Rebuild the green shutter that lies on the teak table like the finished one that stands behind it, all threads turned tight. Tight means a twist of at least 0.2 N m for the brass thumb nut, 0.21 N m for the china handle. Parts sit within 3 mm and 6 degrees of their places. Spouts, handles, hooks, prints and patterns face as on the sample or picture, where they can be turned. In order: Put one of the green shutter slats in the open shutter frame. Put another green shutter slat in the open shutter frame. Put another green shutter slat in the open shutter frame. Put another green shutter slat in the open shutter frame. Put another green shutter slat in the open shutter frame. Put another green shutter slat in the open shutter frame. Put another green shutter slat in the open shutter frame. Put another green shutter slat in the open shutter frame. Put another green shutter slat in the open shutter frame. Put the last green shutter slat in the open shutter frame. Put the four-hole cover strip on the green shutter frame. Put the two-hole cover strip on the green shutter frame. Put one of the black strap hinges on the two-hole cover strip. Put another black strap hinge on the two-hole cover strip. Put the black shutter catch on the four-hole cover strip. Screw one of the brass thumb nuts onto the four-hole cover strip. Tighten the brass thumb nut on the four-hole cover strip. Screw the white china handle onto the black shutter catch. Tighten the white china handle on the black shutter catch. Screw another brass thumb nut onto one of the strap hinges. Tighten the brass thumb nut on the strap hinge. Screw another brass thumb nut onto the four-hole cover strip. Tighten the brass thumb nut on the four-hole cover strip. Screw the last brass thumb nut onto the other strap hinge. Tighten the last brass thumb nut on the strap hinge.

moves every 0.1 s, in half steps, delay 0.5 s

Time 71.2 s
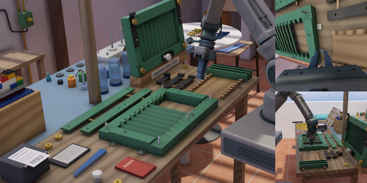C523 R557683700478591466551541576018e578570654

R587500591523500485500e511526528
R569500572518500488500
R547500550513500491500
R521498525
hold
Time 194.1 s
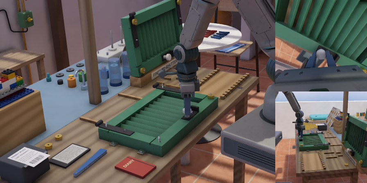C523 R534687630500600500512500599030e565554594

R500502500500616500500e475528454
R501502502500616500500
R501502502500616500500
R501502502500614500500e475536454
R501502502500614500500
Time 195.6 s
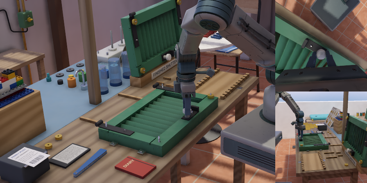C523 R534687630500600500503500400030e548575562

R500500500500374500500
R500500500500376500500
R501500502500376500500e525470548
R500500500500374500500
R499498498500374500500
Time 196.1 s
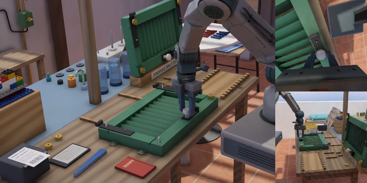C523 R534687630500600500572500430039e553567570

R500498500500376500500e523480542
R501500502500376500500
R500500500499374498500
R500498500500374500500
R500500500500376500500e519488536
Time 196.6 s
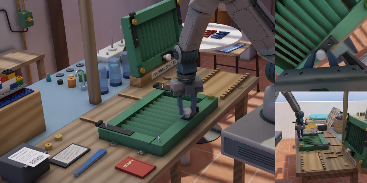C523 R534687630500600501594499535039e559559582

R502500499500376500500
R500500500500376500500
R501500502500376500500
R500500500500376500500e513494530
R500500500500374500500
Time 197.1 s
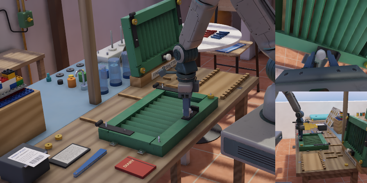C523 R534687630500600500509500600039e565554594

R500500500500374500500
R501500502500376500500
R500498500500376500500
R500498500500384500500e513500523
R500500500500426500500
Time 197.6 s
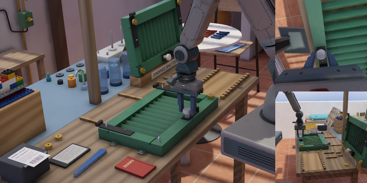C523 R534687630500600500414500552039e569552603

R500500500500470500500
hold
R500500500
R500500500500510500461
R502500499500552500500
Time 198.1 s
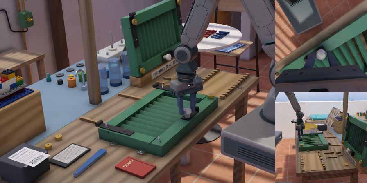C523 R534687630500600500415500447039e573551611

R501500497500596500500
R501500497500620500500
R501500497498626501500e484504468
R501500497498626501500
R501500497500626500500
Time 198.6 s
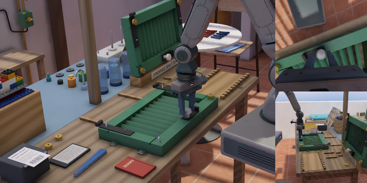C523 R534687630500600500422500437030e573551611

R499500498500626500500
R499500498500626500500
R499500498500626500500e482508462
R499500498500626500500
R499500498500624500500
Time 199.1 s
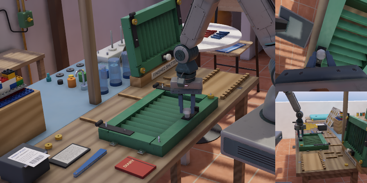C523 R534687630500600500405500531030e570552604

R499500498500624500500e479514457
R499500498500626500500
R500502500500626500500
R500502500500626500500e475522452
R500502500500626500500
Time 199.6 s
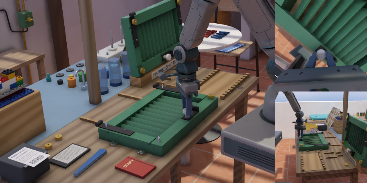C523 R534687630501600500488500599029e566553596

R500502500500626500500
R500502500500624500500e470532448
R500502500502624499500
R500502500502626499500
R500502500500626500500
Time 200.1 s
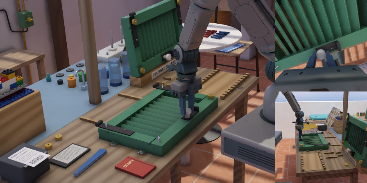C523 R534687630500600500584500554029e560557584

R502502499500626500500e471544452
R502502499500624500500
R502502499500616500500
R502502499500576500500
R502502499499522498510e493514490
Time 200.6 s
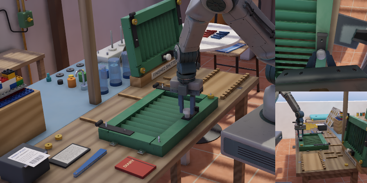C523 R534687630500600501585500448029e554565571

R502502499499456498500
R500500500500404500500
R501498502500378500500e522458541
R501500502500374500500
R500500500500376500500e524462544
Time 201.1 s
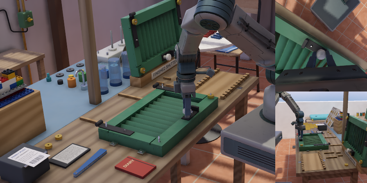C523 R534687630500600501503501400029e548574562

R501500502500376500500
R501498502500374500500
R500500500500374500500e525468548
R500500500500374500500
R500500500500376500500
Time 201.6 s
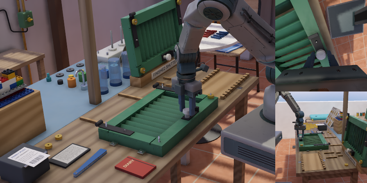C523 R534687630501600500572500430039e552568569

R500498500500376500500e524480544
R500498500499376498500
R499500498499374498500
R500500500500374500500
R501500502500376500500e520488537
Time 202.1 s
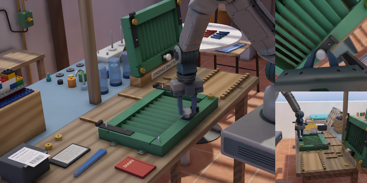C523 R534687630500600501594499535039e559559582

R500500500500376500500
R500500500500376500500
R501500502500376500500
R502498499500374500500e514494532
R499498498500374500500
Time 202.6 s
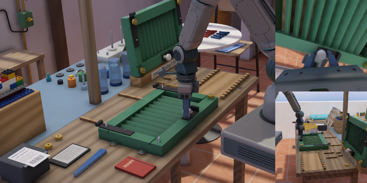C523 R534687630500600500509499600039e565554594

R500500500500376500500
R501500502500376500500
R500500500500376500500e513500527
R500500500500384500500
R500500500500424500500
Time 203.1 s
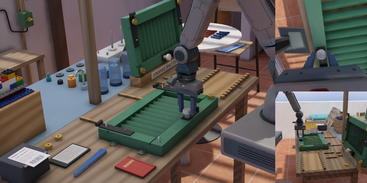C523 R534687630500600500414500552039e569552603

hold
hold
hold
R500500500499548498460
R500500500499596498500
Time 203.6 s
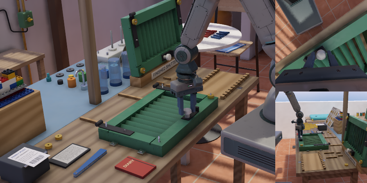C523 R534687630500600500415500447039e573551610

R499500498500620500500e485502467
R499500498500624500500
R500500500500622500500
R500500500500622500500
R499500498500622500500e483506463
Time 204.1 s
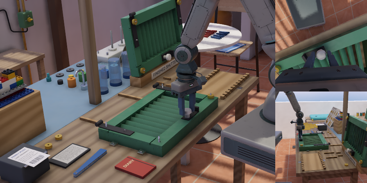C523 R534687630500600500416500445031e573551611

R499500498500622500500
R500500500500620500500
R500500500500620500500
R499500498500620500500e480512458
R500500500500622500500
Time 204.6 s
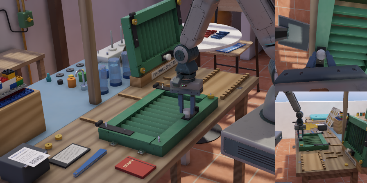C523 R534687630500600500413500549030e569552604

R500500500500622500500
R500500500500622500500
R500500500500622500500e475520452
R500500500500622500500
R500500500500620500500
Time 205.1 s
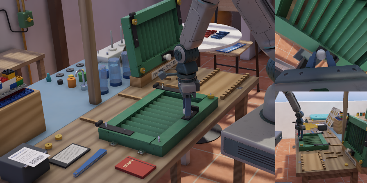C523 R534687630500600500502500600030e565554594

R500500500500620500500e474530450
R500500500500622500500
R500500500500622500500
R500500500500622500500e473538451
R500500500500622500500
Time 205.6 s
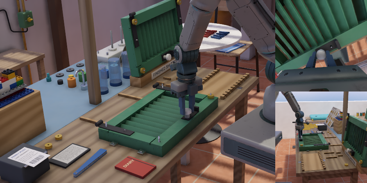C523 R534687630500600501590500544030e559558583

R500500500500622500500
R500500500500614500500e475542459
R500500500500576500500
R500500500500536500500
hold
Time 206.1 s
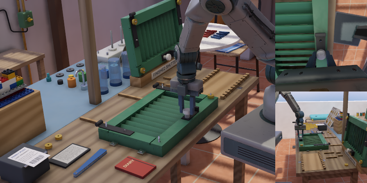C523 R534687630500600501581500441030e553567570

hold
R503500501500504500510
hold
hold
hold
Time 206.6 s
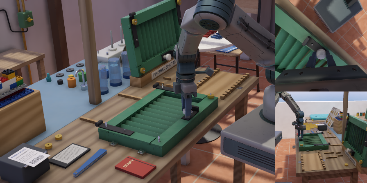C523 R534687630500600501519500402030e548574562

hold
hold
R502486499
R502470499500498500500
R502452499
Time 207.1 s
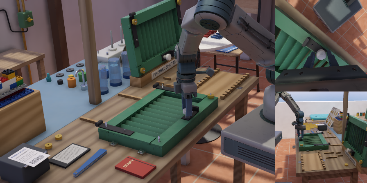C523 R534687630500600500517500402040e548574563

R499444498
R500450500
R500464500
R501482502
R500494500
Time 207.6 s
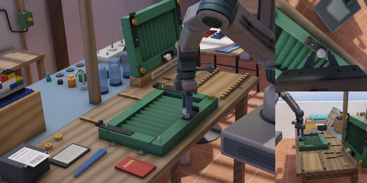C523 R534683630500600500518500402040e550573562

hold
hold
hold
hold
B509500503
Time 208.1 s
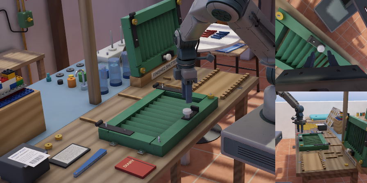C523 R534674630500600501518501402040e557568559

B524500510
B541500516
R495502503499500498500 B552500515
B555500517
B550500518
B539500515
B524499508
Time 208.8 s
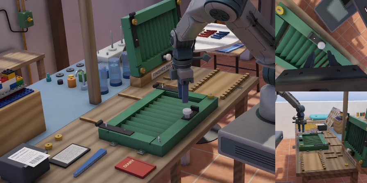C523 R529673631500600501521501402040e555568560

hold
hold
hold
hold
hold
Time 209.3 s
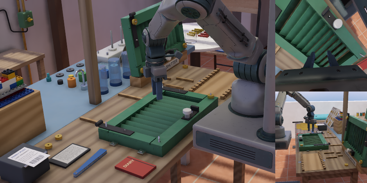C523 R507674641501600500528500404040e537568572

hold
hold
hold
hold
R478502496500480500503 B500500500
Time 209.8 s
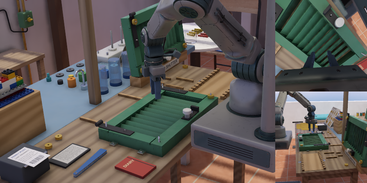C523 R506674642501600500527500404040e536568574

R452506491500458500500
R419510484500430500500
R397510480500410500500e471510522
R383512476500398500500e464518526
R379512476500394500500e459522529
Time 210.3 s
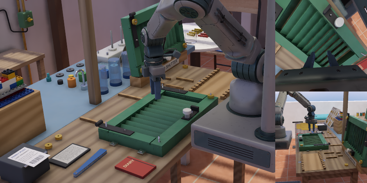C523 R506674641501600500528500404040e536568574

R379512476498392501500e456526532
R380512477498392501500e452530534
R379514476498394501500e451536535
R379514476499394503500e449542536
R379514476499394503500e448548539
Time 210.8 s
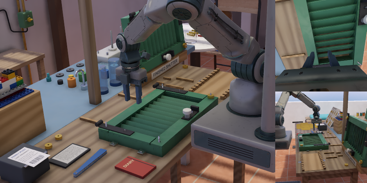C523 R482677636501600501585499448043e530570578

R380512477498392501500e445556542
R380512477500392500500
R380516477500394500500
R387532478498402501500
R402548482498414501500
